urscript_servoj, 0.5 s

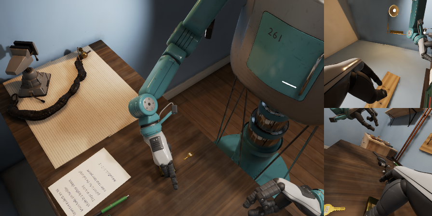R joints 32 15 -36 68 74 -56 -46, 474 -44 28, -15 31 -94, 52 83 19, 72, tips 16 -12 123, 16 105 124, 6 44 74. L joints 26 63 -73 106 -114 -46 136, 449 197 185, 86 -33 -38, -15 55 -82, 5, tips 15 -32 125, 16 -61 125, 6 -44 74. Torso joints 348. Camera 743 241 808, -40 -50 -77, -78 63 0
servoj([0.5660, 0.2671, -0.6303, 1.1799, 1.2838, -0.9716, -0.8032]) # right
rq_move(65) # right
set_thumb([0.016, -0.012, 0.123]) # right
set_index([0.016, 0.105, 0.124]) # right
set_middle([0.006, 0.044, 0.074]) # right
servoj([0.4606, 1.0926, -1.2691, 1.8551, -1.9963, -0.7991, 2.3730]) # left
rq_move(242) # left
set_thumb([0.015, -0.032, 0.125]) # left
set_index([0.016, -0.061, 0.125]) # left
set_middle([0.006, -0.044, 0.074]) # left
set_torso([0.348])

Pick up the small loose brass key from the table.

servoj([0.6992, 0.2141, -0.5930, 0.9215, 1.3647, -1.0160, -0.9665]) # right
rq_move(64) # right
set_thumb([0.015, -0.012, 0.123]) # right
set_index([0.016, 0.106, 0.124]) # right
rq_move(241) # left
set_thumb([0.016, -0.033, 0.125]) # left
set_index([0.015, -0.061, 0.126]) # left
set_middle([0.006, -0.043, 0.074]) # left
